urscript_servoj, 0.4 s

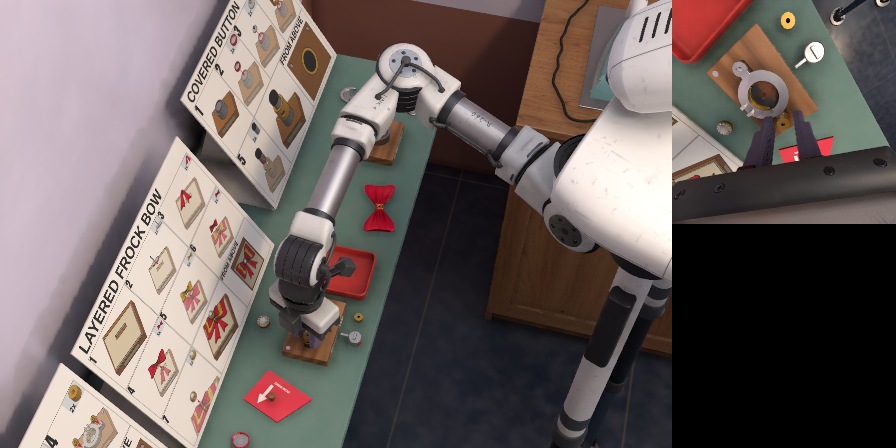R joints 8 101 -96 114 -82 80 19, 541 334 52, 0 -1 -100, -100 8 0, 24. Torso joints 631. Base. Camera -22 979 1550, 36 -46 -81, -81 -59 -2
servoj([0.1475, 1.7680, -1.6779, 1.9893, -1.4260, 1.4030, 0.3278])
rq_move(200)
set_torso([0.631])
set_base([0.000, 0.000, 0.0000])

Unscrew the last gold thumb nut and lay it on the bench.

servoj([0.1478, 1.7639, -1.6748, 1.9896, -1.4304, 1.4081, 0.2293])
rq_move(255)
